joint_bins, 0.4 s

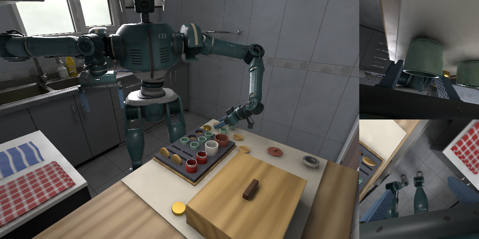R joints 104 55 -95 124 -80 91 -111, 367 -200 245, 0 0 -100, -1 -100 0, 110. L joints 56 74 -96 97 -58 79 52, 242 311 24, -55 -54 -64, 70 -71 0, 61. Torso joints 423. Base. Camera 1050 -77 534, -86 19 -48, 23 97 -3

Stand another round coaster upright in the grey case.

128 128 128 128 128 128 128 255 128 128 128 127 128 128 127 100 128 128 128 128
